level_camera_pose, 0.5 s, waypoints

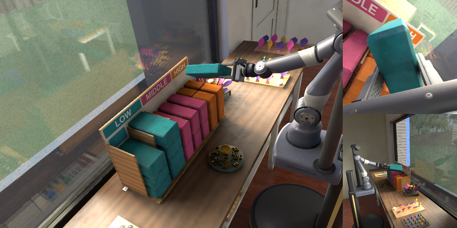R 166 671 1211, -75 25 62, 25 -76 60, 54. Base. Camera 1094, -9 60 80, 99 16 0
R542668553425525562525424560054 B500500500

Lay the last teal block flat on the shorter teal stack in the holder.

R525667505418509557518410539052
